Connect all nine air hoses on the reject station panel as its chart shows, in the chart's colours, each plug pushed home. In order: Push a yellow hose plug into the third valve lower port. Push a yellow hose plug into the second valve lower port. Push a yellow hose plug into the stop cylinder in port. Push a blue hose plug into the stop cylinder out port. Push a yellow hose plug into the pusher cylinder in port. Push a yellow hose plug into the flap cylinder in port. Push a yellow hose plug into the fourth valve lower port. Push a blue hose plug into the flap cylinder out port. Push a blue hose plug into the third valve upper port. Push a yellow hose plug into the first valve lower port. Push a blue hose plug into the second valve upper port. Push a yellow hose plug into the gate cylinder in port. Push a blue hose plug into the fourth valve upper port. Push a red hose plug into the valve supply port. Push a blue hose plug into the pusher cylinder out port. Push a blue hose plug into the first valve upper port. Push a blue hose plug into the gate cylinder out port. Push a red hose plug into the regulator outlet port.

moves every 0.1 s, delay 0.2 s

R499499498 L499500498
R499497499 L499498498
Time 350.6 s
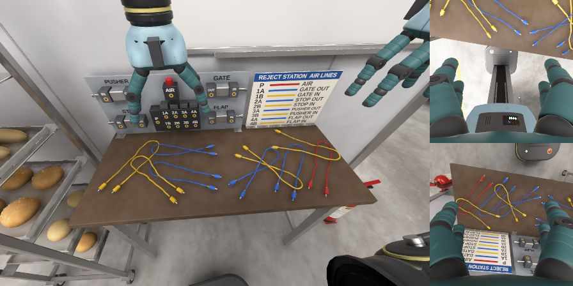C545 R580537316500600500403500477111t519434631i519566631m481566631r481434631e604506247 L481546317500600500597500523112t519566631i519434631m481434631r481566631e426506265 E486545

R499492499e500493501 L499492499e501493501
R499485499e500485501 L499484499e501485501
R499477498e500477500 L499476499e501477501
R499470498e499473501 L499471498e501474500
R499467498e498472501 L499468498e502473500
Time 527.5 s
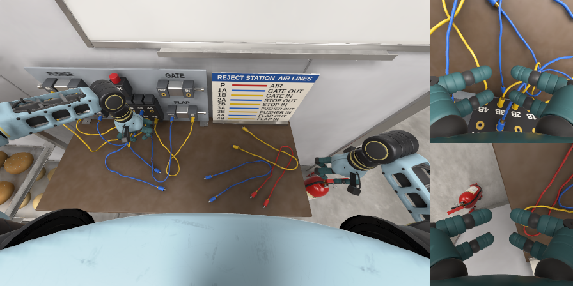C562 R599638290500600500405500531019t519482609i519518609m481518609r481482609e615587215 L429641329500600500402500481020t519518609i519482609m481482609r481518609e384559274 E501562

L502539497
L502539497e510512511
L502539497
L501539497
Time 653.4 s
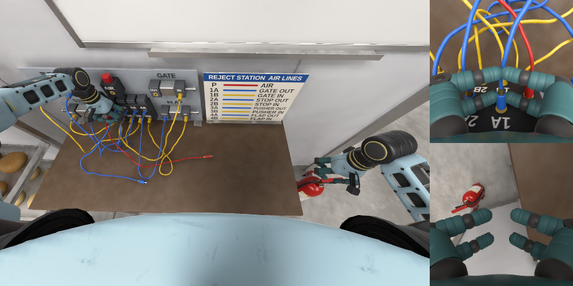C561 R599639290500600501405500531019t519482609i519518609m481518609r481482609e615587216 L394644354507600501400507505000t519506607i519494607m481488607r481511607e391560285 E501562

hold
hold
hold
L501501504
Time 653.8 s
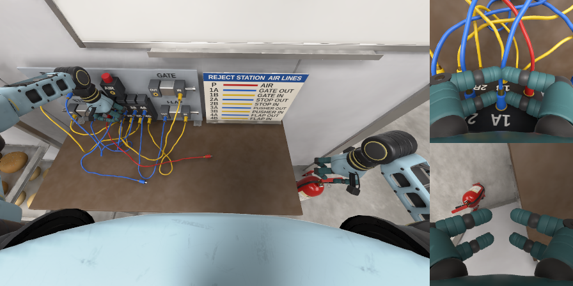C561 R599639290500600501405500531019t519482609i519518609m481518609r481482609e615587217 L394644355507600501400507505000t519506607i519494607m481488607r481511607e391560285 E501562

L501500502
L501500500
L501500498
hold
hold
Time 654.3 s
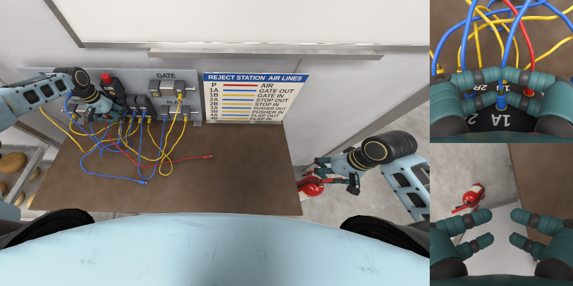C562 R599639290500600500405500531019t519482609i519518609m481518609r481482609e615587215 L394644354507600501400507505000t519506607i519494607m481488607r481511607e390559283 E501562

L501500499t500495495i500510491m500512491r500489492
Lt500504500i500498499m500502498r500498499
Lt500511502i500490502m500495501r500506502
Lt500512502i500488502m500493501r500507502
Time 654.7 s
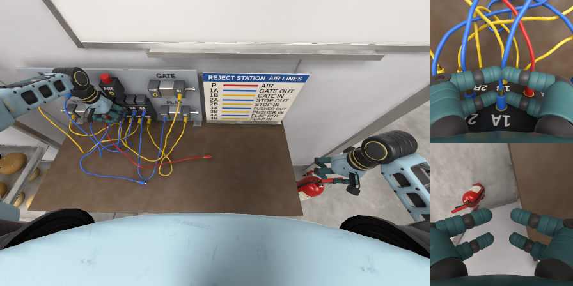C562 R599639290500600500405500531019t519482609i519518609m481518609r481482609e615587215 L394644353507600501400507505000t519507607i519493607m481488607r481512607e390559282 E501562

Lt500510502i500489502m500493502r500507503
Lt500504501i500495501m500496501r500504502
Lt500500501m500499501r500501501
Lt500499500
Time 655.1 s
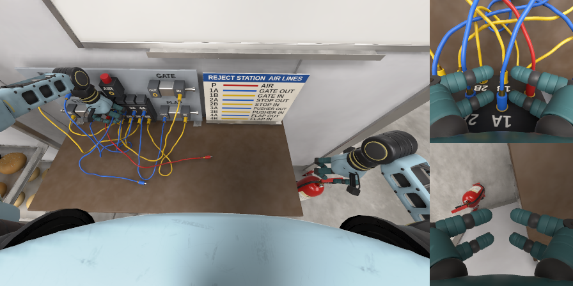C562 R599639289500600500405500531019t519482609i519518609m481518609r481482609e615587214 L394644353507600500400507505021t519519609i519482609m481482609r481519610e390559282 E501562

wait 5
L501499498
hold
hold
hold
L500490498
L499478495
